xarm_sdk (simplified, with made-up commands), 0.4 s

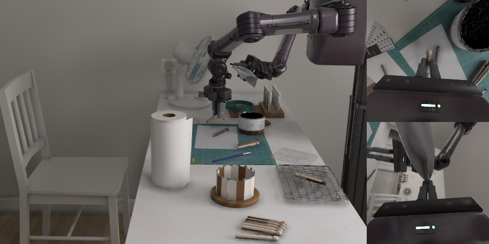R 412 -172 261, 59 77 23, -42 4 91, 3. L 484 -48 79, -3 -15 -99, -82 57 -6, 11. Base. Camera 441 1961 687, 9 -95 -31, -100 -9 0
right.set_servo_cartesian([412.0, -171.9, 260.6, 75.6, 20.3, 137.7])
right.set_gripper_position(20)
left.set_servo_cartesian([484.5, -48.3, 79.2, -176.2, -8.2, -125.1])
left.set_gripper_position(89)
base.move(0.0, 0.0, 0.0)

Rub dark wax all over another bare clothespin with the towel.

right.set_servo_cartesian([412.0, -170.9, 260.7, 75.6, 20.4, 137.7])
right.set_gripper_position(0)
left.set_servo_cartesian([487.7, -54.4, 33.3, -179.8, -0.1, -123.9])
left.set_gripper_position(0)
base.move(0.0, -0.1, 0.0)
